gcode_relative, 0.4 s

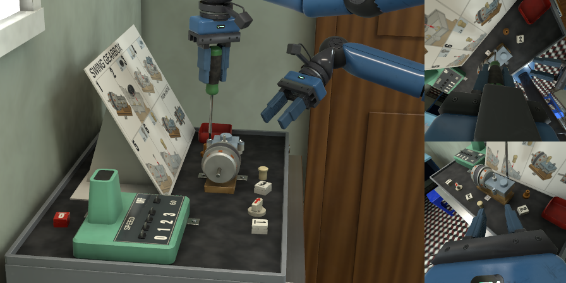R 556 -148 100, 53 65 -54, 78 -63 0, 42. L 683 -65 210, 3 -1 -100, -78 -62 -2, 30. Base. Camera 428 1333 596, 17 -92 -35, -98 -18 2

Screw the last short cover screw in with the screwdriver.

T2 G91 G1 X-1.9 Y0.5 Z-0.1 A1.0 B0.0 C-51.4 S0.0
